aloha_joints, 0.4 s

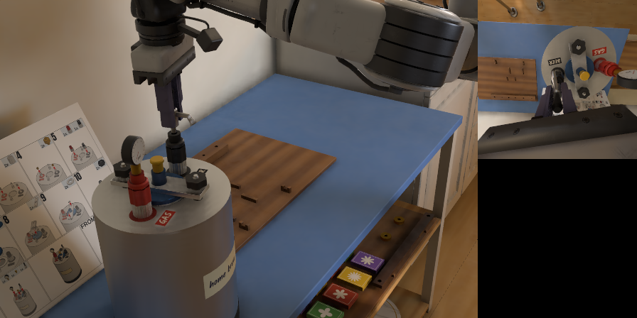R joints -84 108 81 97 71 97 -19, 660 273 359, -1 0 -100, -6 100 0, 16. Torso joints 632. Base. Camera 215 1001 776, 36 -78 -51, -92 -39 -5
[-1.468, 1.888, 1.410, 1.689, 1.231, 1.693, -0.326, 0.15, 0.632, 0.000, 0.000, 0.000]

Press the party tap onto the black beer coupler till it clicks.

[-1.470, 1.874, 1.423, 1.703, 1.245, 1.678, -0.330, 0.00, 0.632, 0.000, 0.000, 0.000]
